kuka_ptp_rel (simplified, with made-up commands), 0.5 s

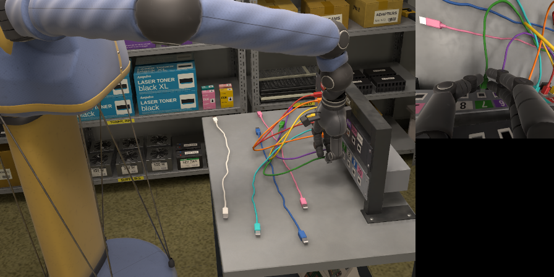R joints 100 31 -117 86 -59 19 33, 859 -144 82, -5 23 -97, -41 88 23, 5, tips 0 -14 176, 15 12 178, -15 16 179. Torso joints 777. Base. Camera 882 -1335 802, -26 83 -49, 96 25 -7

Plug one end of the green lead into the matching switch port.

PTP_REL {A1 -0.22, A2 -0.01, A3 -0.48, A4 -1.63, A5 2.18, A6 2.36, A7 -1.62}
GRIP(0.0)
